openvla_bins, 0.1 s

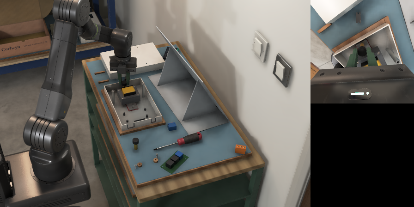R -137 -96 2051, -1 75 66, 100 6 -6, 23. Base. Camera 1370, 1 -75 -66

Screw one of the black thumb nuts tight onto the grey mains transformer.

128 128 128 129 159 157 0 128 128 128
